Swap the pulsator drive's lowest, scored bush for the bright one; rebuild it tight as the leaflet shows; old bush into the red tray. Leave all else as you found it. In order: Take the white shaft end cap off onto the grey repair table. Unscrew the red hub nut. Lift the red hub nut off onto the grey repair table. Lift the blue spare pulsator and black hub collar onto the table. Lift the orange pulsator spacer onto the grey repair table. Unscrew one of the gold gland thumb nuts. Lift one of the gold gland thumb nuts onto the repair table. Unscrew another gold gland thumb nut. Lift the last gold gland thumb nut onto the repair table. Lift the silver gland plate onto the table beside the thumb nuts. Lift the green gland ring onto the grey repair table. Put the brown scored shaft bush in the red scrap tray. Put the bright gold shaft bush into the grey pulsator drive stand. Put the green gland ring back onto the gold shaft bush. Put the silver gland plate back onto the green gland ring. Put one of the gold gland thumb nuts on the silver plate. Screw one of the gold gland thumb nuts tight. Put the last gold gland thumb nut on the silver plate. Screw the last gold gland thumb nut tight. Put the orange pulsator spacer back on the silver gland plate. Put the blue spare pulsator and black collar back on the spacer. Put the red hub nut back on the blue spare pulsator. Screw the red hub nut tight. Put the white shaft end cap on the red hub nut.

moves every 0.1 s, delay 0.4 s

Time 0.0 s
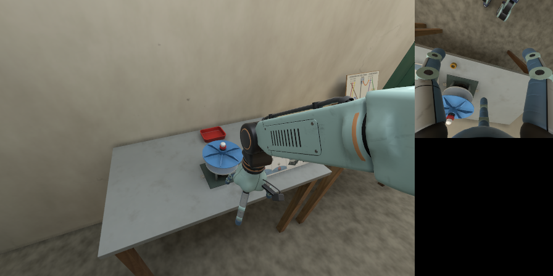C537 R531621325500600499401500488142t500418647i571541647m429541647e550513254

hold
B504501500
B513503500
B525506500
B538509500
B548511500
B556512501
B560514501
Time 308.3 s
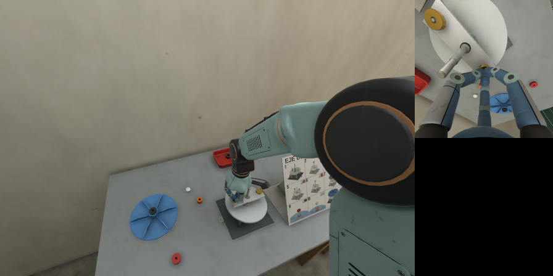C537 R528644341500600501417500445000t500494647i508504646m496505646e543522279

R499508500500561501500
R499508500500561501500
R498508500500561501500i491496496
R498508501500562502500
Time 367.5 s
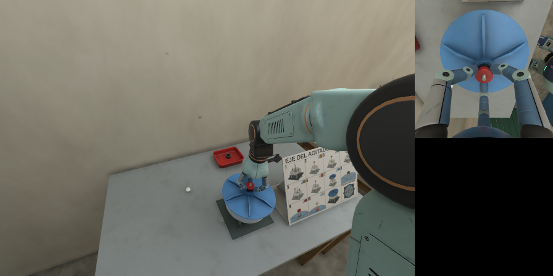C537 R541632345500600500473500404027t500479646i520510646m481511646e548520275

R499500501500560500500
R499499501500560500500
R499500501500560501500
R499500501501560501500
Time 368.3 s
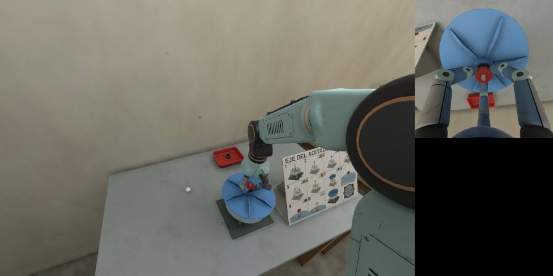C537 R541632345500600500411500546027t500479646i520510646m481511646e548520275

R500500500500560500500
R500500500501560501500
R500500501501560501500i483494492m515490492
R500500500500560500500
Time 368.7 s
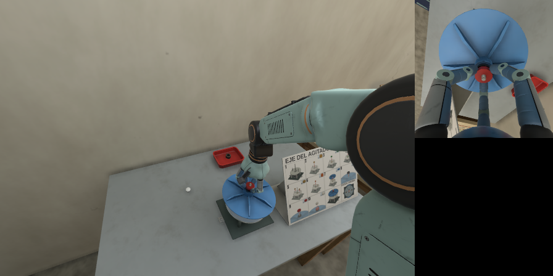C537 R541633345500600500481500598027t500479646i519510646m481510646e548520275

R500500500500560500500
R500500500500560501500
R500500500501560501500
R500500500501560500500
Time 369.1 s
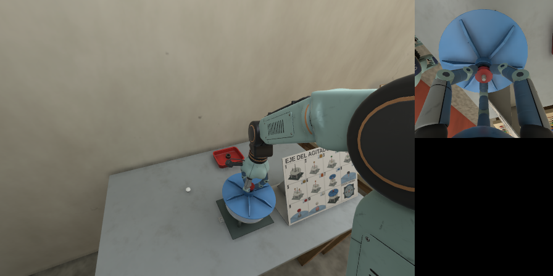C537 R541633345500600500565500576027t500479646i519510646m481510646e548520275

R500500500500560500500
R500500500500560501500
R500500500500560500500
R499500499500557500500
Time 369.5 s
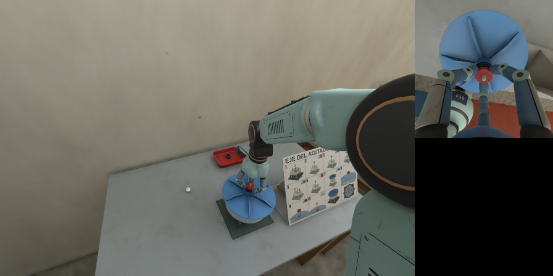C537 R541633345500600500600500496027t500479646i519511646m481510646e548520275

R499500500500535500500
R499500500500512500500
hold
hold
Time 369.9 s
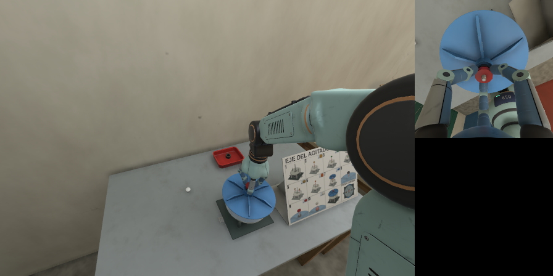C537 R541633345500600500559500420027t500479646i519511646m481510646e548520275

Rt500508496i487494494m512493494
Rt500503499i496498498m504498498
Rt500499500i501501500m499500500
Rt500497500i502502500m497501500
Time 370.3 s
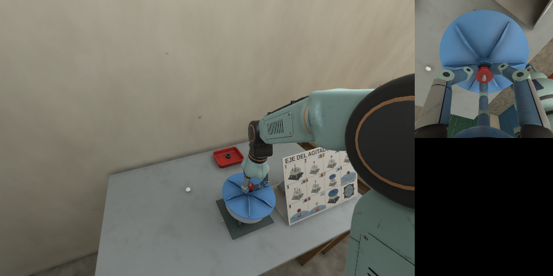C537 R541633345500600500531500405028t500479646i520511646m481511646e548520275

Rt500496500i502501500m497501500
hold
Ri501501500
hold
R500500500500496500500
R500500500500475500500m499501500
R499500499500453500500t500499500
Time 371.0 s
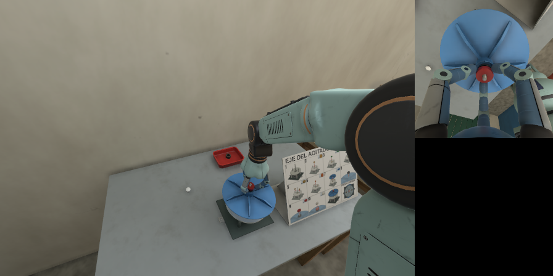C537 R541633345500600500532500405035t500475646i523512646m478512646e548520275

R499500499500442500500
R500499500500441500500
R500499500500440499500
R500500500500440499500
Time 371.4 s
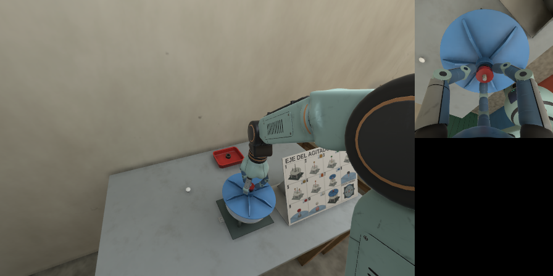C537 R541633345500600500555500416036t500475646i523513646m477513646e548520275

R500500500500440500500t500499500
R500500500500440500500
R500500500500440500500
R500500500499440499500
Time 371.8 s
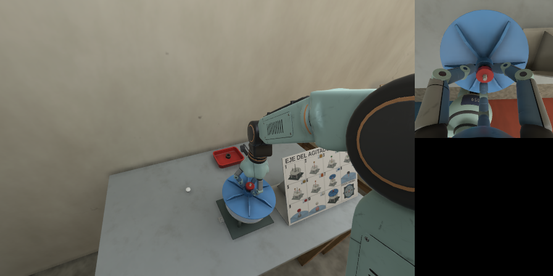C537 R540632345500600500599500490037t500474646i523513647m476513646e548519274

R500500501500441499500
R500500501500440500500
R500500500499440500500
R500500500500441499500
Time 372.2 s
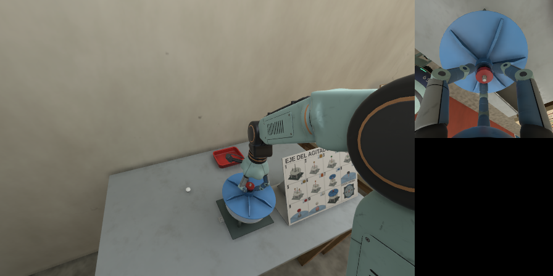C537 R540632345500600500570500572038t500473646i523513647m476513646e548519274

R500500500500440499500
R500500499500440499500
R500500500500441499500
R500500500499441499500
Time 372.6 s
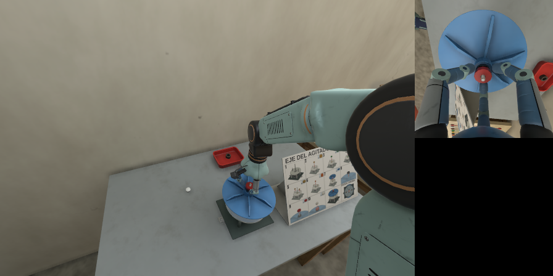C537 R540632345500600500487500599038t500473646i523513646m476513646e548520275

R500500500499440499500
R500500500500440500500
R500500500500439500500
R500500500500441499500
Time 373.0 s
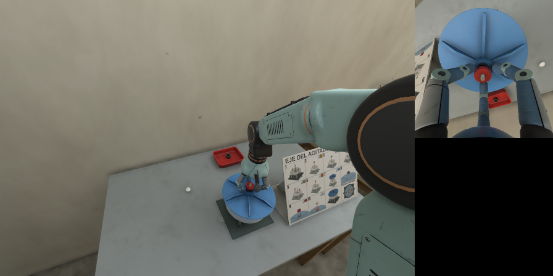C537 R540632345500600500415500552038t500473646i523513646m476513646e548519274

R500500500500441499500
R500500500500440499500
R500500500500440500500
R500500500499444500500
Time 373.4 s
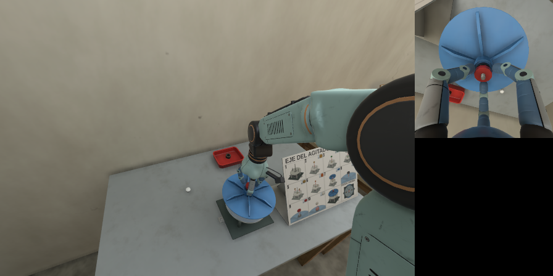C537 R540632345500600500406500465038t500473646i523513646m476513646e548519274

R500500500500465499500
R500500500500487500500
R500500500500498500500
hold
